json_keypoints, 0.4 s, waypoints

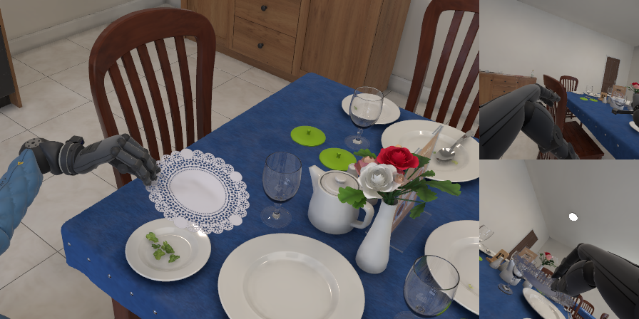R 438 -428 138, 42 -75 -51, 25 -45 86, 0, tips 17 38 125, 24 53 125, 6 50 126, -13 47 121. L 328 49 160, 28 -78 -57, -92 -5 -38, 96, tips 17 13 122, 29 -106 123, 6 -107 125, -18 -107 121. Camera -91 -1030 779, 64 47 -60, 63 -78 6
{"right": {"points": [388.2, -338.0, 199.8, 435.8, -423.5, 129.7, 440.8, -432.5, 146.8], "thumb": [16.7, 38.3, 124.8], "index": [24.0, 53.3, 125.2], "middle": [5.6, 50.1, 126.0], "ring": [-12.6, 47.4, 120.8]}, "left": {"points": [295.1, 142.2, 227.7, 274.8, 46.1, 137.7, 381.9, 52.2, 181.7], "thumb": [16.8, 12.6, 122.0], "index": [29.1, -106.0, 123.5], "middle": [5.6, -106.9, 124.6], "ring": [-18.0, -107.0, 121.0]}}

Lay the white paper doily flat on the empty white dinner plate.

{"right": {"points": [375.8, -422.4, 195.5, 414.0, -512.1, 124.9, 418.1, -521.8, 142.4], "thumb": [17.7, 48.7, 121.9], "index": [24.0, 49.1, 124.0], "middle": [5.6, 46.1, 124.0], "ring": [-12.8, 47.3, 120.8]}, "left": {"points": [294.9, 142.2, 227.8, 274.7, 46.1, 137.7, 381.8, 52.2, 181.9]}}
